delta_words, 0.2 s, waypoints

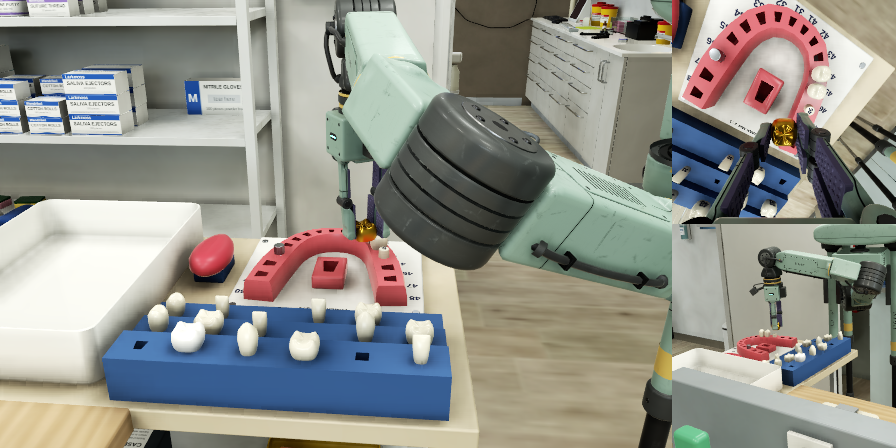R 33 308 749, 0 100 0, 91 0 41, 29. Base. Camera 402, -1 38 92, 100 1 0

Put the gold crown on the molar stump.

R right 18 down 4 away 17 cw 9 close 8 B500500500
